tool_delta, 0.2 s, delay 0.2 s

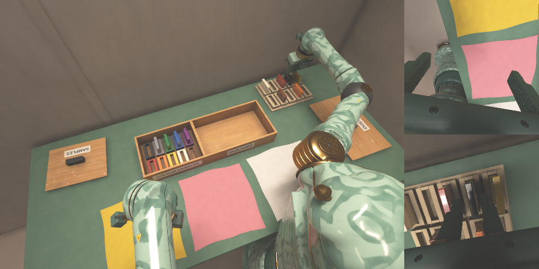R 396 775 852, -8 97 23, 94 -1 33, 26. L -108 614 120, 0 100 0, 9 0 100, 110. Base. Camera 870, -3 84 54, 100 4 0

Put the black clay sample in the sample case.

R495499527 L500500500 B500500500
